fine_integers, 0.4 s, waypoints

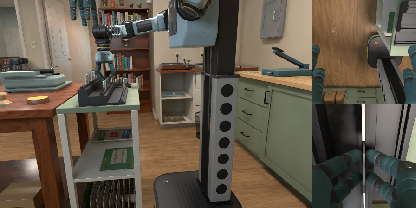R 436 -41 889, 0 0 -100, -100 0 0, 4, tips 19 -10 131, 19 10 131, -19 10 131, -19 -10 131. L 438 270 1114, 0 0 -100, 0 -100 0, 112, tips 19 66 131, 19 -66 131, -19 -66 131, -19 66 131. Base. Camera 293 964 1005, -9 -97 -24, -99 10 -2
43572,-4116,88920,22196,-22192,-42,423,1870,-1015,13072,1857,1028,13115,-1857,982,13109,-1857,-962,13106,43826,27002,111369,31410,4,-30,11170,1857,6610,13104,1857,-6606,13105,-1857,-6606,13105,-1857,6614,13102,0,0,0

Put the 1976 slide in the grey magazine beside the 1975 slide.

43535,-4432,92759,22203,-22200,-41,0,1871,-102,12703,1857,-492,12409,-1857,-541,12413,-1857,561,12410,43797,26995,111379,31414,3,-37,11170,1857,6610,13104,1857,-6606,13105,-1857,-6606,13105,-1857,6614,13101,-6,-7,1
